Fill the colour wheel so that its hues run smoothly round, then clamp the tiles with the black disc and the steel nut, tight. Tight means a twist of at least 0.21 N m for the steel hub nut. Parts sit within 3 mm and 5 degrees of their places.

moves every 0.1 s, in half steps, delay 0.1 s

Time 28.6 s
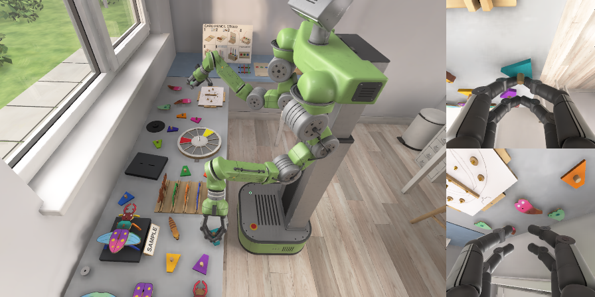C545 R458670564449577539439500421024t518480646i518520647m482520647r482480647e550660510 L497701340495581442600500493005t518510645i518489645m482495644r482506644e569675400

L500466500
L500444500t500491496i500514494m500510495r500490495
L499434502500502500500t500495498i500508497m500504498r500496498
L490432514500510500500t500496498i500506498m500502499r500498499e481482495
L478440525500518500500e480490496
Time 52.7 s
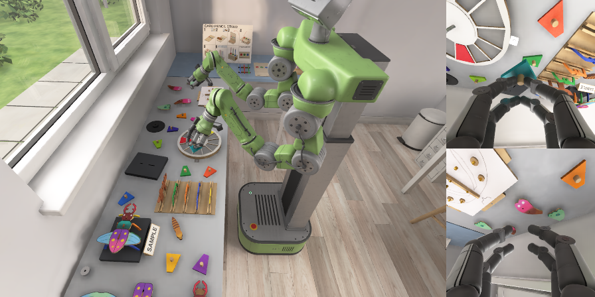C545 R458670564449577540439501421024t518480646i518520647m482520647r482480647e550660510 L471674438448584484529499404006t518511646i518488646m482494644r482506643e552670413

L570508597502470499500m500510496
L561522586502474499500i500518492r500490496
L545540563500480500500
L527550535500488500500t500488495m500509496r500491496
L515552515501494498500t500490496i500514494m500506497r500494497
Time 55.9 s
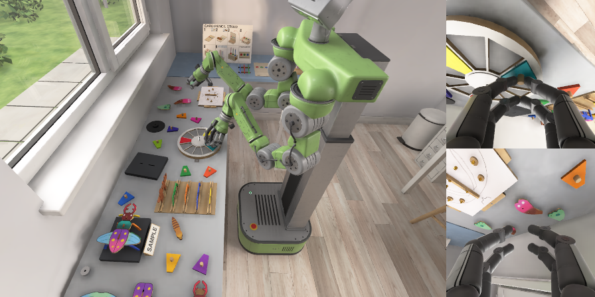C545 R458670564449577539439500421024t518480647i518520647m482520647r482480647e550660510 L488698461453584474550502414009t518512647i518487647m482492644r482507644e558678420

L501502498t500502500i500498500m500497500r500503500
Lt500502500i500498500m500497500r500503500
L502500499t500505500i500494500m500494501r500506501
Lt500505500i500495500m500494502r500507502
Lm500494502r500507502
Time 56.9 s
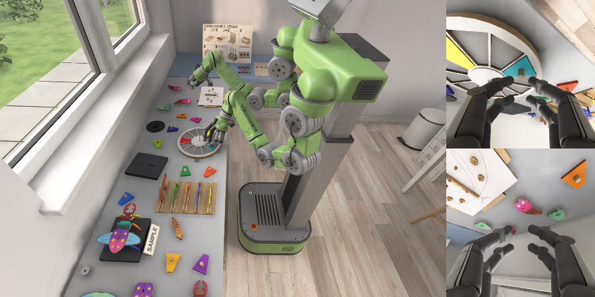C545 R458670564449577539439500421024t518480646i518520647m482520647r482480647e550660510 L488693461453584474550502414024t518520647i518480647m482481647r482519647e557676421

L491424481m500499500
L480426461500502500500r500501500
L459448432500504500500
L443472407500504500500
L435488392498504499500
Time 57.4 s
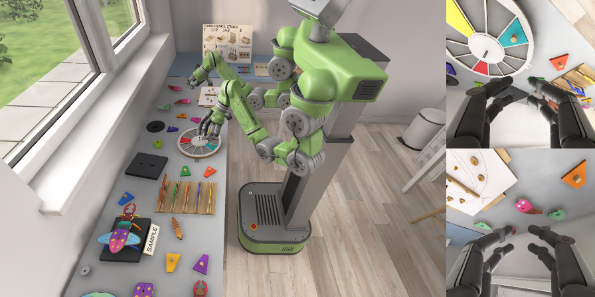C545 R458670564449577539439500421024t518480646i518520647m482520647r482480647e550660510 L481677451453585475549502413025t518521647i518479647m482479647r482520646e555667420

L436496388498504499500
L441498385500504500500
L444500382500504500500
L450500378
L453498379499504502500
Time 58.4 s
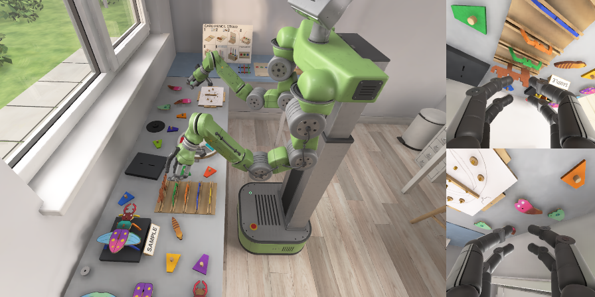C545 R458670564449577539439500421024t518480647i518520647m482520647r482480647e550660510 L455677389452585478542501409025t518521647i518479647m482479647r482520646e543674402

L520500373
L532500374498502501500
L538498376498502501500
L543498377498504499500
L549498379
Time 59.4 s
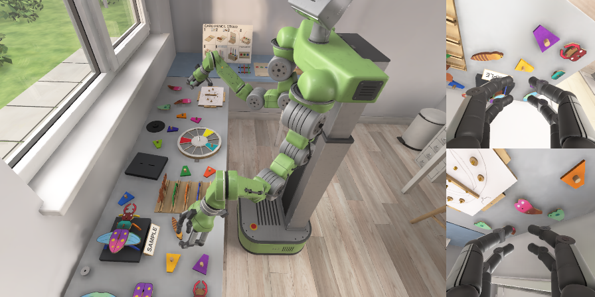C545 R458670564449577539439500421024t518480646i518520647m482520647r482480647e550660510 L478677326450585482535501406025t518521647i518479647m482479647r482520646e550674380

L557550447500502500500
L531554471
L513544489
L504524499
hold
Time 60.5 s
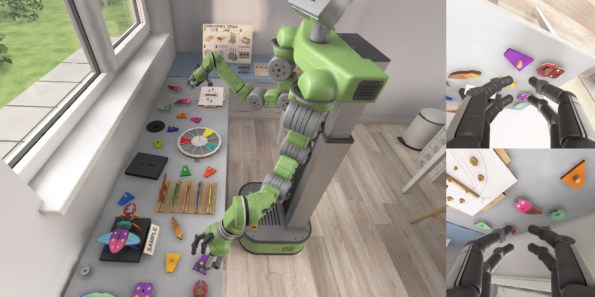C545 R458670564449577540439501421024t518480646i518520647m482520647r482480647e550660510 L488688317450585482533500406025t518521647i518479647m482479647r482520646e557679379

L484544499
L488546499
L494540500
L499532502t500497500i500504499m500503500r500498500
L502520501t500494500i500506499m500508500r500492500
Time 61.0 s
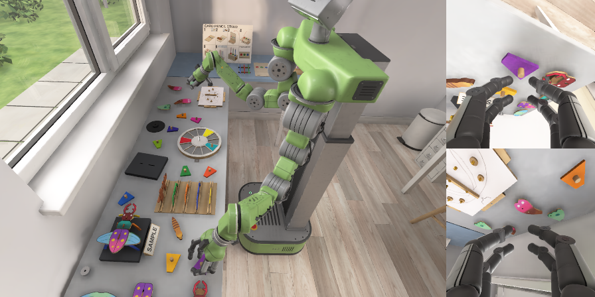C545 R458670564449577540439501421024t518480646i518520647m482520647r482480647e550660510 L484698316450585482533500406025t518521647i518479647m482479647r482520646e557682381

L502508501m500507500r500490500
Lt500494500i500505500r500495500
L502500501t500495500i500504500m500505500r500495500
Lt500496500i500504500
Lt500497499i500503499m500503499r500497499
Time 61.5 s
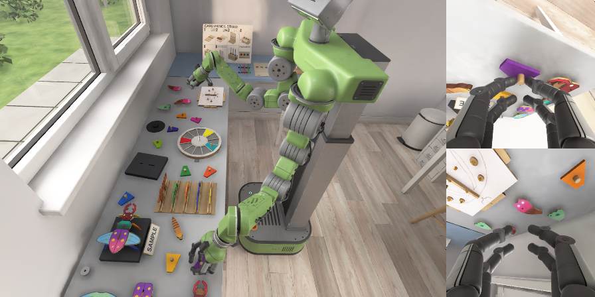C545 R458670564449577540439501421024t518480646i518520647m482520647r482480647e550660510 L484701317450585482533500406011t518513647i518486646m482487647r482512647e558683382

Lt500494497i500509496m500508496r500491496
Lt500492496i500512495m500511495r500489495
Lt500496498i500506497m500504498r500496498
Lt500495498i500507498m500503499r500497499
Li500508497m500503499
Lt500494498m500504499r500496499
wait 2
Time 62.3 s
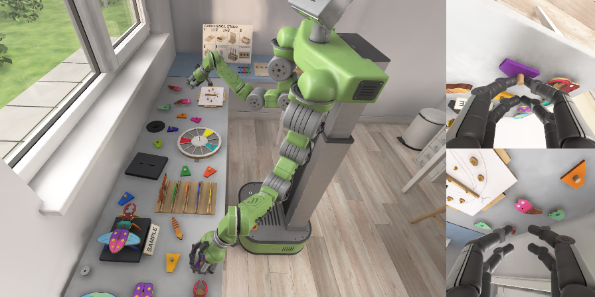C545 R458670564449577540439501421024t518480646i518520647m482520647r482480647e550660510 L485701317450585482533500406008t518511646i518487646m482493645r482506645e558683382

Lt500495498
Li500507498m500503499r500497499
Lm500502499
Lt500496498r500498499
L501488502i500506498
L501472502t500496499m500502499
L502452501
L501436498
L499426502
L498422506m500501499r500499499
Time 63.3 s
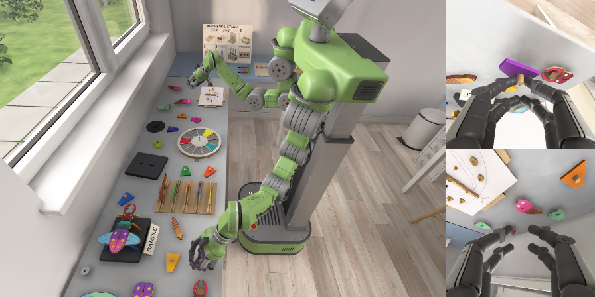C545 R458670564449577540439501421024t518480646i518520647m482520647r482480647e550660510 L485693317450585482534500406008t518511647i518487646m482493645r482506645e556680380

L486424519t500496498i500505498
L468432541500502500500m500501500
L450450567500504500500t500497498
L434474587500506500500t500496499
L427490602502506501500i500506498m500503499r500498500
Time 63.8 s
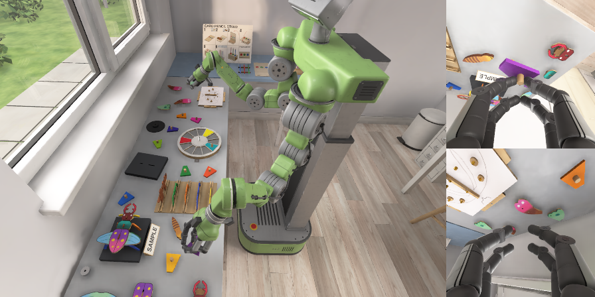C545 R458670564449577540439501421024t518480646i518520647m482520647r482480647e550660510 L478675325450585483532500405008t518511646i518487646m482492645r482507644e550673377

L431498609502504501500t500495498i500507497r500497499
L440498614500504500500t500494497i500508497m500505498r500496498
L448500616500506500500t500496498i500506498m500502499r500498499
L455498620
L459498621502504501500
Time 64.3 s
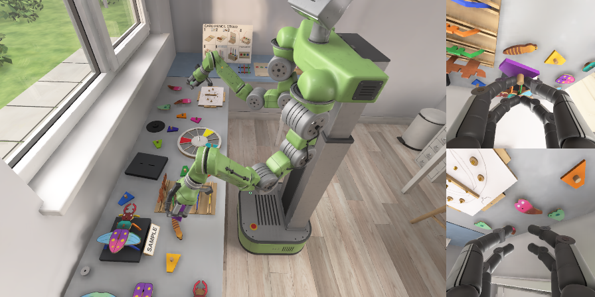C545 R458670564449577540439501421024t518480646i518520647m482520647r482480647e550660510 L461674353450585485528499404008t518511646i518487646m482493645r482506644e543673387

L467498624502504501500
L479498625501506502500
L499498629
L518498626500506500500t500495498i500507497m500503498r500497499
L536498623i500506498m500502499r500498500
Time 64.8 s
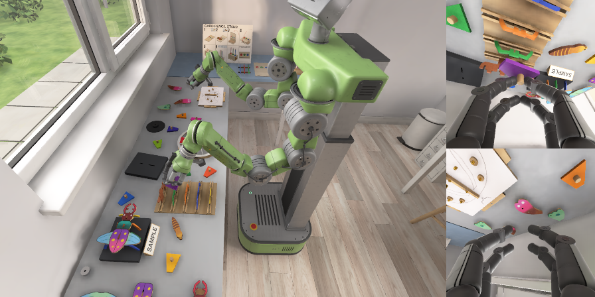C545 R458670564449577540439501421024t518480646i518520647m482520647r482480647e550660510 L454674386449585486525500403008t518511646i518487646m482493645r482506645e541674398

L545498621502506501500i500508497m500504498r500496499
L542500622t500493498i500510497m500505498r500495498
L531500623502506499500t500492497i500511496m500507497r500493497
L516500625501506498500t500491496i500512495m500508496r500492496
L499498627500506500500
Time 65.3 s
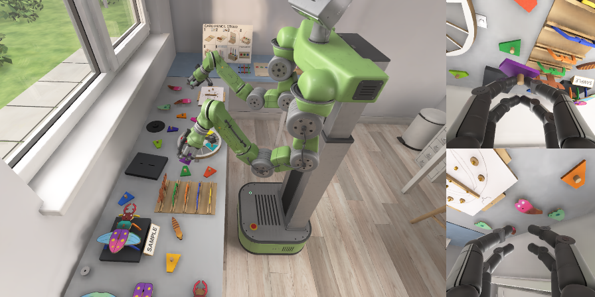C545 R458670564449577540439500421024t518480646i518520647m482520647r482480647e550660510 L463674419448585488521500402007t518511647i518488646m482493645r482506645e548675409

L488502623t500494497i500510496m500505498r500495498
L483510618502504501500t500495498i500508497m500503499r500497499e473486552
L485524598502506501500t500494497i500509496m500505498r500496498
L490542566t500492497i500511495m500507497r500494497
L494552536i500512495r500493497
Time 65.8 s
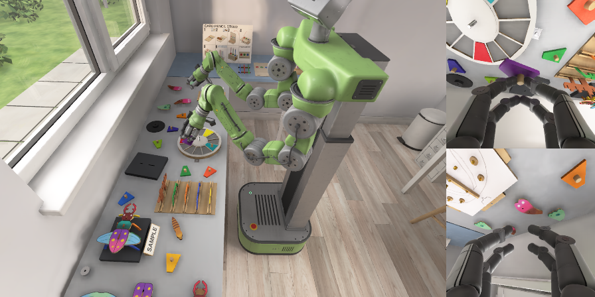C545 R458670564449577539439500421024t518480646i518520647m482520647r482480647e550660510 L460677450448585490518499402007t518511646i518488646m482493645r482506645e542672422

L498552514t500491496m500508496r500492496
L501548502i500512495
L501544498t500494497i500508497m500504498r500496498
L501538496t500497499i500505499m500501500r500499500
L501536496i500505498
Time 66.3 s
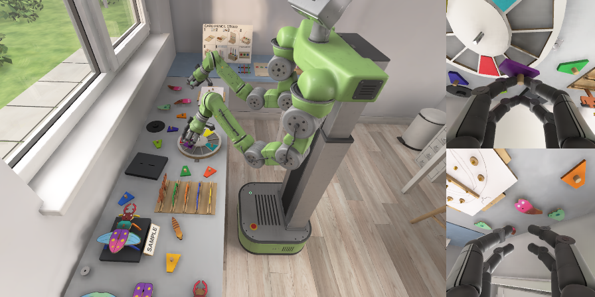C545 R458670564449577539439500421024t518480646i518520647m482520647r482480647e550660510 L459690456448585491517500401007t518511646i518488646m482493644r482505644e544677422

L502526499t500496499i500506498
Lt500495498
L502502499
Lt500496498i500505498
Lr500499499
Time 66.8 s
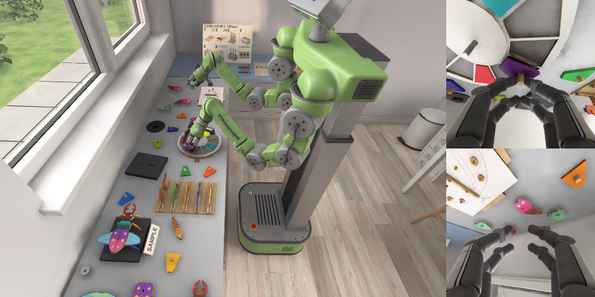C545 R458670564449577539439500421024t518480646i518520647m482520647r482480647e550660510 L459695456448585491517500401008t518511647i518487646m482493645r482506645e546680420

Lm500501499
Lm500502499
L501498496
Lt500495498i500507497m500503499r500497499
hold
hold
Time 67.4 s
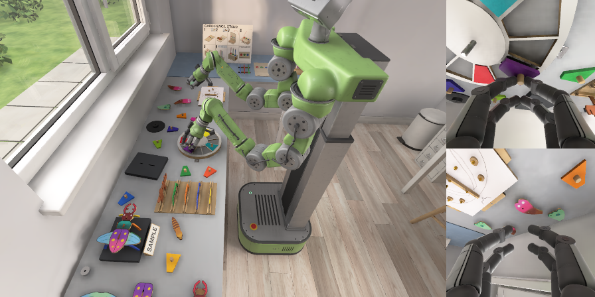C545 R458670564449577539439500421024t518480646i518520647m482520647r482480647e550660510 L459695455448585491517500401008t518511646i518487646m482493645r482507645e546680420

Lm500503499r500497499
L501500496502502499500
L501504496
L502506499
L502508499
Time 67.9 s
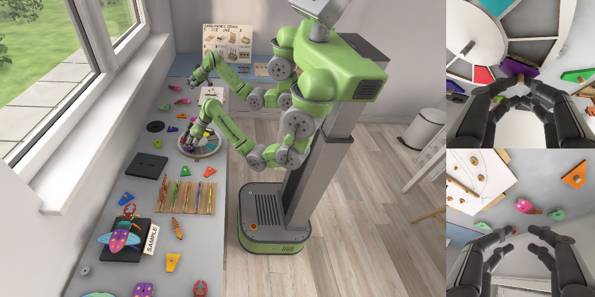C545 R458670564449577539439500421024t518480646i518520647m482520647r482480647e550660510 L459696455448585492516501401008t518511646i518488646m482493645r482506645e546680420

L502508499t500496498i500505498m500502499r500498499
L501508498t500499500i500502500m500501500r500499500
L502506499t500501500i500499500m500499500r500501500
L502504499t500502500i500499500m500498500r500502500
L502502499t500502500i500498500m500498500r500502500
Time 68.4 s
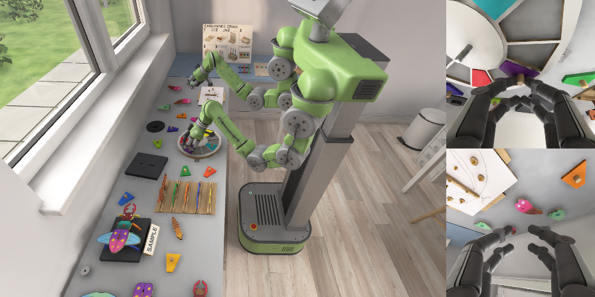C545 R458670564449577539439500421024t518480646i518520647m482520647r482480647e550660510 L459698455448585492516501401010t518512647i518486646m482492645r482507645e546681419

Lt500502500i500498500m500497500r500503500
Lt500505500i500495500m500493501r500507501
Lt500506500i500495500m500492501r500508501
Lt500504500i500497500m500493501r500508501
L501496498
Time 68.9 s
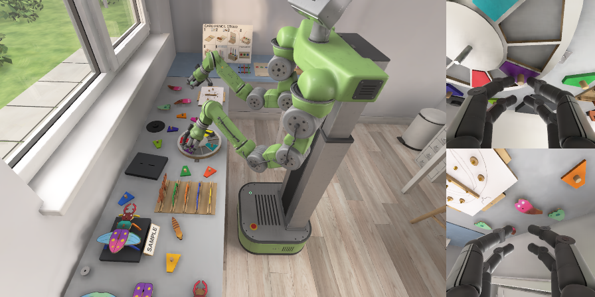C545 R458670564449577539439500421024t518480647i518520647m482520647r482480647e550660510 L459698455448585492516501401020t518518646i518482646m482485646r482514646e547681419

L501480498m500497501r500503501
L502462499t500502500i500498500m500497500r500503500
L502444499
L502430494m500498500r500502500
L502422478
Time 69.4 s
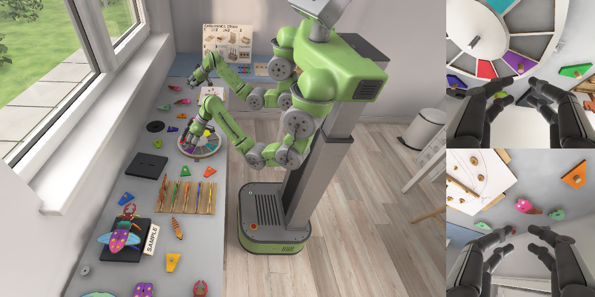C545 R458670564449577539439500421024t518480646i518520647m482520647r482480647e550660510 L459690455448585492516501401025t518520647i518480646m482481646r482519646e545679421

L502424455
L504448420500498500500
L504472391
L501490373
L496496368
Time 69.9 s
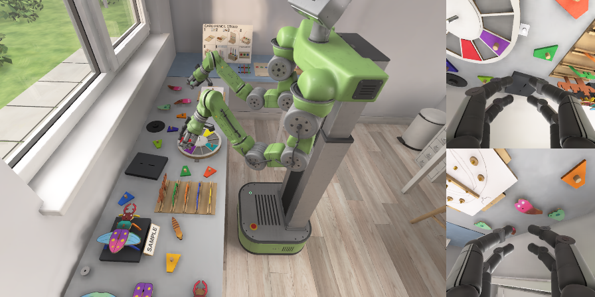C545 R458670564449577539439500421024t518480646i518520647m482520647r482480647e550660510 L460676437448585493516501401025t518521647i518479646m482480646r482520646e543674416

L490500368498498499500
L481500370
L472500371
L470498371
L478498371
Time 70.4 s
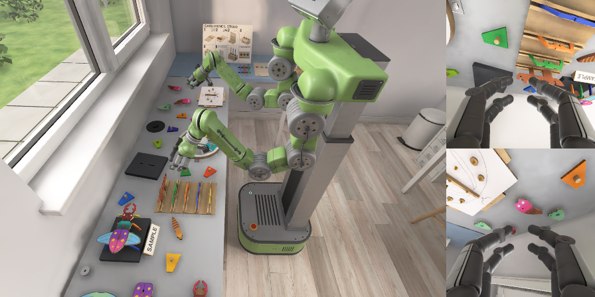C545 R458670564449577539439500421024t518480647i518520647m482520647r482480647e550660510 L455676403448585492516501401025t518521647i518479646m482480646r482520646e543676404

L491500371
Re500502500 L510500372498498501500e504494457
L524498372
L532498374499498502500
L532500372
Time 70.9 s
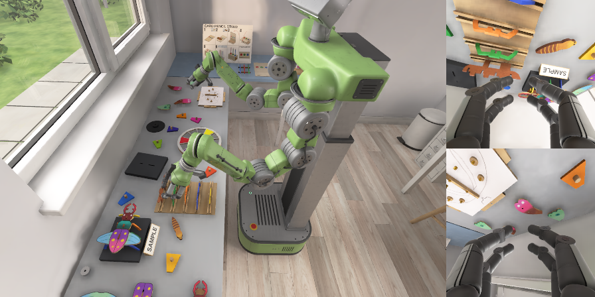C545 R458670564449577539439500421024t518480646i518520647m482520647r482480647e550660510 L455676369448585491517500401025t518521647i518479646m482480646r482520646e542675392

L530500371
L526498372498498499500
L522500373
L517504376
L513526396
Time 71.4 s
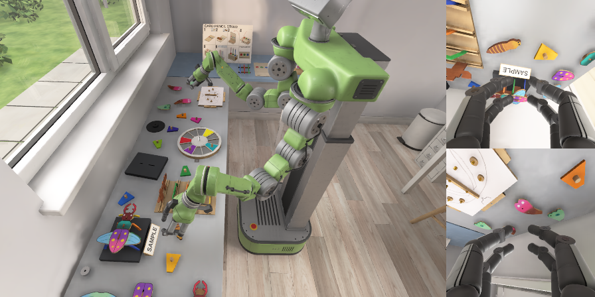C545 R458670564449577539439500421024t518480647i518520647m482520647r482480647e550660510 L462676335448585491518501402025t518521647i518479646m482480646r482520646e542672378

L510548422
L506554458
L504542487
L502524501
L501508502
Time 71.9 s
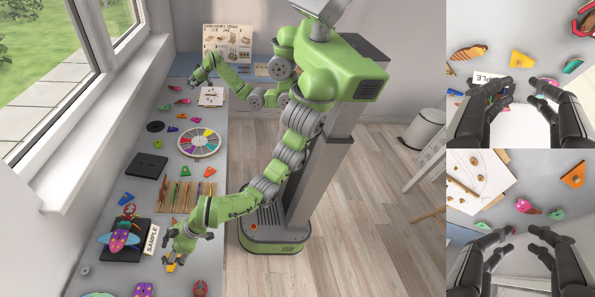C545 R458670564449577540439501421024t518480646i518520647m482520647r482480647e550660510 L463687320448585491518500402025t518521647i518479646m482480646r482520646e543674372

L501500502
hold
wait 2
L501498502
L501498504
hold
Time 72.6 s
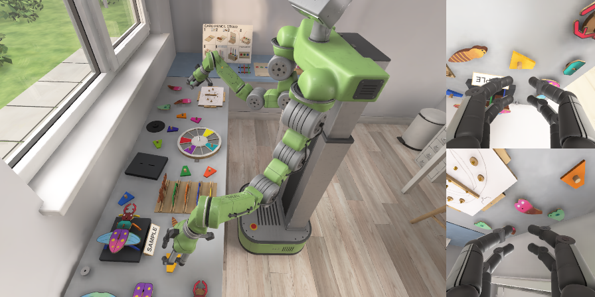C545 R458670564449577540439501421024t518480647i518520647m482520647r482480647e550660510 L463688321448585491518500402025t518521647i518479646m482480646r482520646e543674373

hold
hold
L496508501
L490518499
L485530500
L484536499
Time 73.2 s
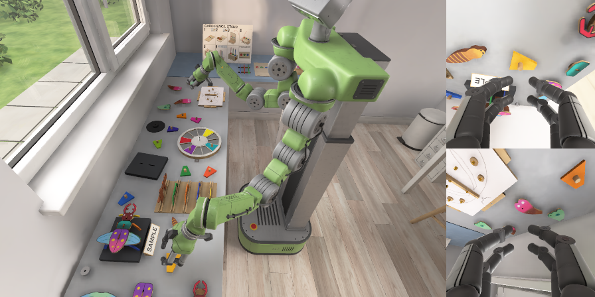C545 R458670564449577540439501421024t518480646i518520647m482520647r482480647e550660510 L461691321448585490518500402025t518521647i518479646m482480646r482520646e543675373

L487538501
L492532500499498502500
L498526501
L502522501t500497500i500502500m500502500r500498500
L502514501t500492500i500508500m500508500r500492500
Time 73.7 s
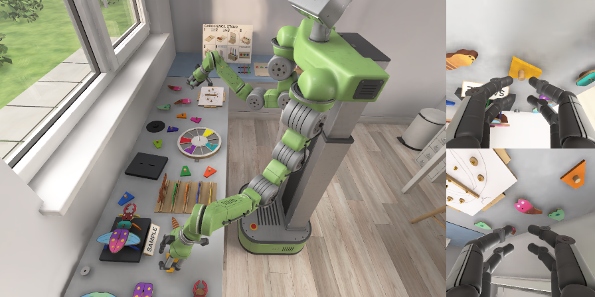C545 R458670564449577540439501421024t518480646i518520647m482520647r482480647e550660510 L459700321448585490519500402025t518521647i518479646m482480646r482520646e543677374

L502506501t500498500i500502500m500502500r500498500
Lt500494498i500509497m500509497r500491497
Lt500497500i500503500m500503500r500497500
L502500501i500504501m500503501r500497501
Lt500497501m500501502r500499502
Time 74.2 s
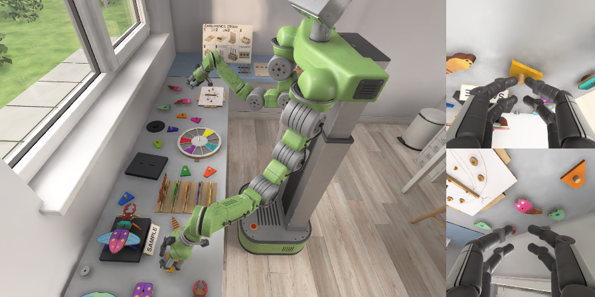C545 R458670564449577540439501421024t518480646i518520647m482520647r482480647e550660510 L459701321448585490519500402011t518513646i518487646m482488645r482512645e544678375

Lt500499500i500501500m500501500r500499500
Lt500495497i500508496m500508496r500492496
Lt500490495i500515493m500514493r500486493
Lt500494497i500509496m500508496r500493496
L502494501t500496499i500506498m500502500r500499500
L502480501m500501500r500499500
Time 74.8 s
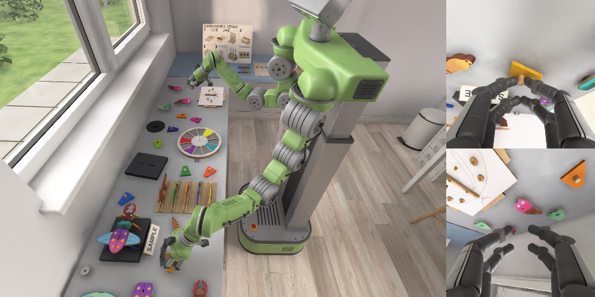C545 R458670564449577540439501421024t518480647i518520647m482520647r482480647e550660510 L459701321448585490519500402007t518511646i518488646m482494644r482506643e544678375

L502462501
L502444501t500494498i500507497m500503499r500496499
L502430501
L501422504
L501422513
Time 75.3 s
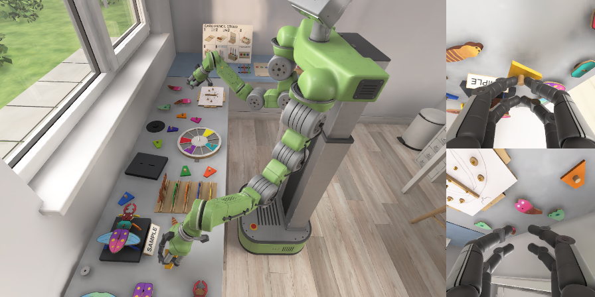C545 R458670564449577540439501421024t518480646i518520647m482520647r482480647e550660510 L459691321447584490519500402008t518512646i518488646m482493644r482506644e542675373

L498428537
L496438565
L493462596t500494497i500509496m500504498r500496498
L491482618t500492497i500511496m500506497r500494497
L490496628500498500500t500491496i500513495m500508496r500492496
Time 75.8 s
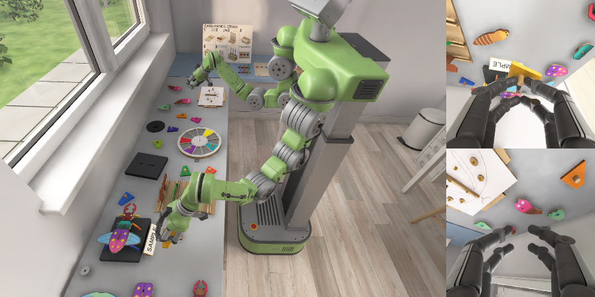C545 R458670564449577540439501421024t518480646i518520647m482520647r482480647e550660510 L458675333447584490519500402007t518511646i518488646m482493644r482506644e538670375

L492498629t500490496i500515494m500510496r500490496
L494500629t500489495i500517493m500512495r500489495
L497500628t500487494i500519492m500513494r500487494
L499500629502500499500i500518492
L499500629r500488494
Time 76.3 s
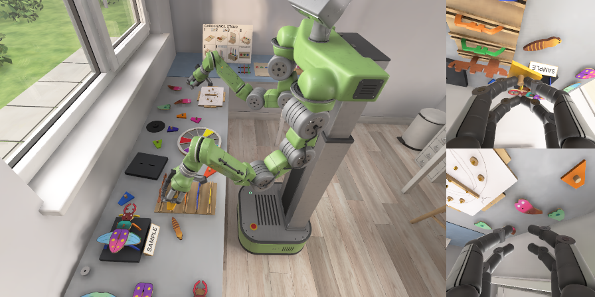C545 R458670564449577540439501421024t518480646i518520647m482520647r482480647e550660510 L455674367448584488520499402006t518511646i518489646m482494644r482506644e542674391

L501500627502500501500i500517492m500512494
L503498628t500490496i500514494m500509496r500491496
L507498627500500500500t500489495i500516493m500510495r500490495
L512500626t500493497i500510496m500505498r500495498
L520500626502498501500t500494498i500508497m500503499r500497499
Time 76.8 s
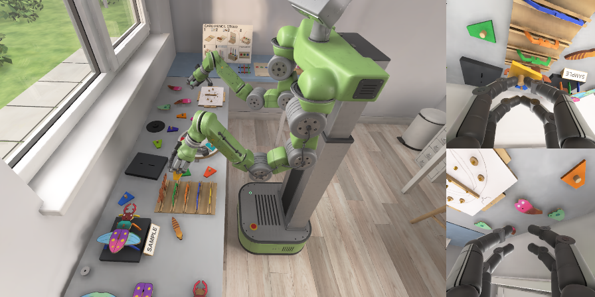C545 R458670564449577540439501421024t518480646i518520647m482520647r482480647e550660510 L456674401448584488521499402006t518511646i518489646m482494644r482506644e543675403

L527498624i500507497m500502499r500498499
L533498624t500495498i500506498m500502499r500498499
L538498623t500494497i500508497m500504498r500496498
L536500623t500495498i500507497m500503499r500497499
L532500621500500500500m500502499r500498499
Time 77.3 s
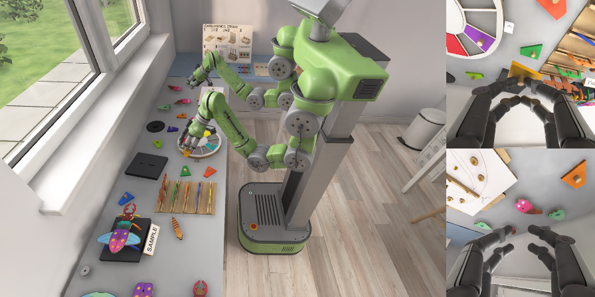C545 R458670564449577540439501421024t518480646i518520647m482520647r482480647e550660510 L463674434448584488522500403007t518511646i518488646m482493644r482506644e545674415

L527498624t500494498i500508497m500503499r500497499
L522498627502500501500t500493497i500510496m500505498r500495498
L516500625t500491496i500512495m500507497r500493497
L512500624502500501500i500513495m500508496r500492496
L510506619t500490496i500515494m500510496r500491496
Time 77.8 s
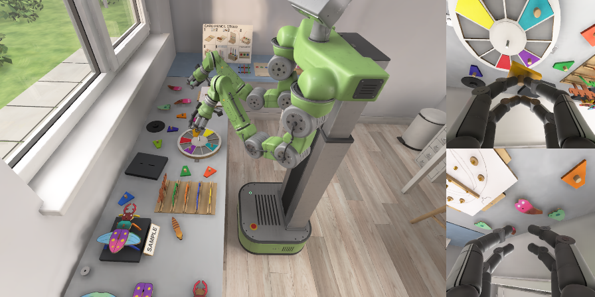C545 R458670564449577540439501421024t518480647i518520647m482520647r482480647e550660510 L469674467447584487523499403007t518511646i518488646m482494644r482506644e543669431

L509516609502500499500t500489495i500516493m500511495r500489495
L507534579i500516493
L505548549502500501500
L502554521m500510495r500490495
L500550506
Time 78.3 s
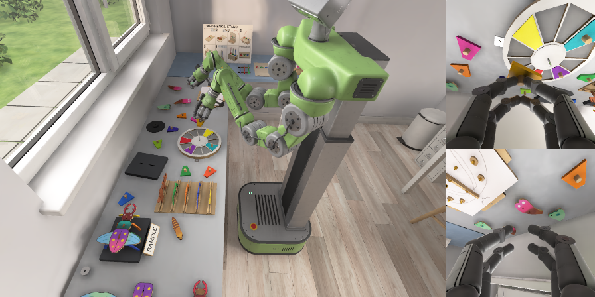C545 R458670565449577539439500421024t518480647i518520647m482520647r482480647e550660510 L471681492448584486524499403006t518511646i518489646m482494644r482506644e542666445

L501544498t500491497i500513495m500507497r500493497
L501540498t500495498i500507497m500502499r500498499
L501536498t500496499i500506498m500501500r500499500
L501530498t500496498
L501518496i500506498m500501499r500499499
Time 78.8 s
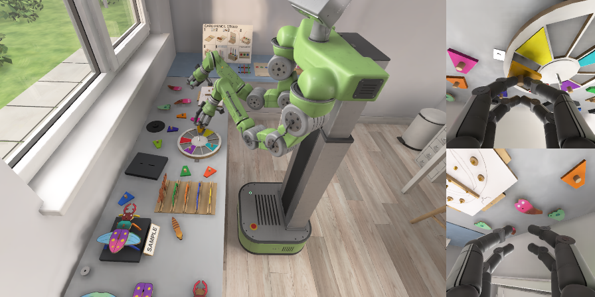C545 R458670564449577539439500421024t518480646i518520647m482520647r482480647e550660510 L471693493448584487524499403007t518511646i518488646m482493645r482506645e543671443

L503506497m500501499r500499499
hold
Lt500495498m500502499r500498499
Lt500494498i500508497m500503499r500497499
Lm500504499r500496499
L501498496
hold
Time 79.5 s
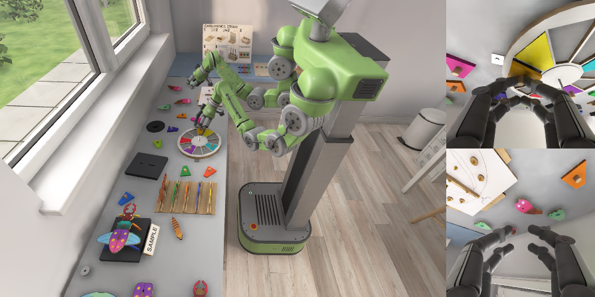C545 R458670564449577539439500421024t518480647i518520647m482520647r482480647e550660510 L471695493448584487524500403007t518511646i518488646m482493645r482507645e544672442

hold
Lt500495498i500507498m500502499r500498499
hold
Lt500496498i500506498m500501499r500499499
L503500497500498500500
L503500497500496500500
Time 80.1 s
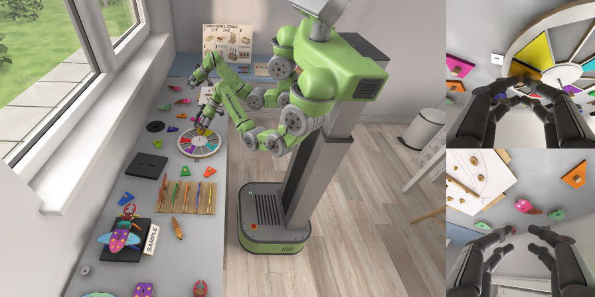C545 R458670564449577539439500421024t518480646i518520647m482520647r482480647e550660510 L471695493448584487524500403008t518511646i518488647m482493645r482507645e544672442

L503502497500496500500
L502504499t500495498i500508497m500503499r500497499
L502506499t500494498
L502508499m500504499r500496499
L502508499t500497499i500504498m500502499r500498499
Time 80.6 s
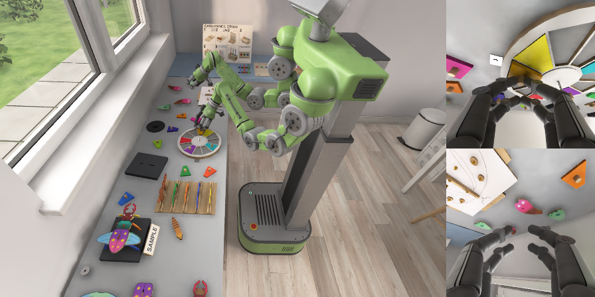C545 R458670564449577539439500421024t518480647i518520647m482520647r482480647e550660510 L471697493448584485526499404008t518511646i518488647m482493644r482507644e544672442

L502506499t500501500i500500501m500499500r500501500
L501504498i500499500
L501502498t500502500i500498500m500498500r500502500
Lt500502500i500497500m500497500r500503500
Lt500503500i500496500m500497500r500503500
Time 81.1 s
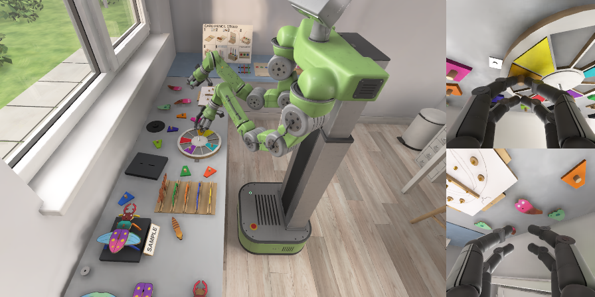C545 R458670564449577539439500421024t518480647i518520647m482520647r482480647e550660510 L471698493448584486526500403010t518513647i518487647m482492645r482508645e544673442

Lt500505500i500494500m500493501r500507501
L502500499i500493500m500493501r500508501
Li500494500m500493501r500507501
Li500495500m500495501r500505501
L501498498i500496501
